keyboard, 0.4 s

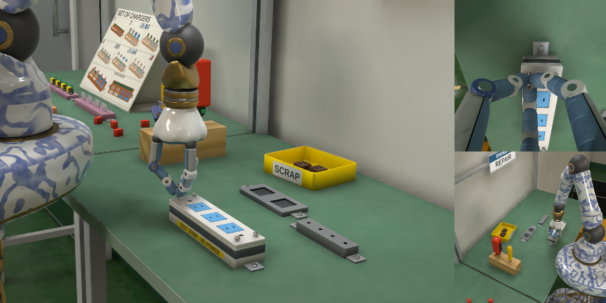R -74 404 1129, -1 100 0, 100 1 3, 0, tips 0 -9 145, 7 3 145, -5 3 145. Base. Camera 467, 1 28 96, 100 -3 0

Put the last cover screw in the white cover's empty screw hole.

> a1 f5
